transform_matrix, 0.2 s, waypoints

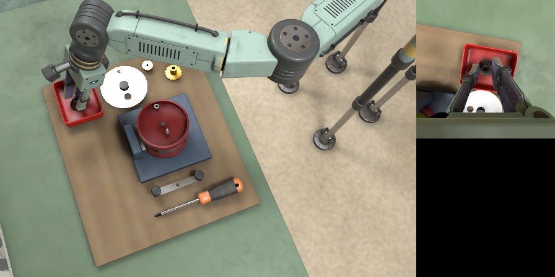R 954 -88 832, 34 1 -94, 5 -100 0, 25. Base. Camera 941 377 1752, -21 -25 -95, -88 48 7
matrix: 0.939 0.045 0.341 0.954 0.044 -0.999 0.011 -0.088 0.341 0.004 -0.940 0.832; gripper: 0.025
base: 0.000 0.000 0.000

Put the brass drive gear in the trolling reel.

matrix: 0.939 0.046 0.341 0.954 0.045 -0.999 0.011 -0.089 0.342 0.005 -0.940 0.845
